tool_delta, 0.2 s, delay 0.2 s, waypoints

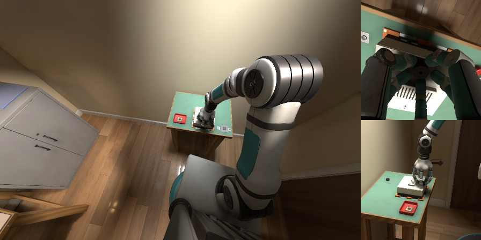R 175 750 433, 0 100 0, -70 -1 71, 32, tips 0 -24 146, 23 -7 146, 14 19 146, -14 19 147, -23 -8 146. Camera 834, 0 86 51, 100 0 0

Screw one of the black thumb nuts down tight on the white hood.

R500500500500501401501t500500500i500499500m500500500r501500500l500500500
